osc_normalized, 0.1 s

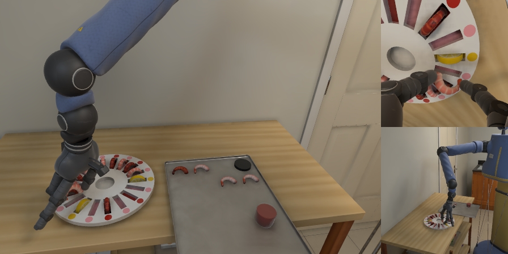R 835 44 63, 29 -5 -95, 3 100 -4, 82, tips 0 -24 176, 15 124 157, -15 38 179. Base. Camera 343 381 567, 37 -79 -49, -89 -45 3

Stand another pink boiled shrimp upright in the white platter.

[0.008, 0.001, -0.032, -0.004, 0.001, 0.018, 0.12, 0.000, 0.000, 0.000, 0.000, 0.000, 0.000, 0.000, 0.000, 0.000, 0.000, 0.000, 0.000]
